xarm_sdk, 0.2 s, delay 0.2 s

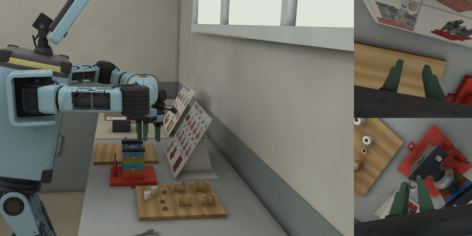R 404 -102 196, 1 -1 -100, -72 70 -1, 16. L 547 227 101, 1 0 -100, -14 -99 0, 35. Base. Camera 70 -1742 648, 27 94 -22, 96 -27 3
right.set_servo_cartesian([403.7, -102.2, 196.5, -179.3, -0.3, -134.3])
right.set_gripper_position(126)
left.set_servo_cartesian([546.5, 226.6, 101.0, -180.0, -0.5, -8.1])
left.set_gripper_position(274)
base.move(0.0, 0.0, 0.0)

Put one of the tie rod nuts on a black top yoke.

right.set_servo_cartesian([399.5, -93.2, 187.0, -179.4, -0.2, -132.2])
right.set_gripper_position(76)
left.set_servo_cartesian([546.4, 226.4, 100.3, -180.0, -0.4, -8.1])
base.move(0.0, 0.1, 0.0)
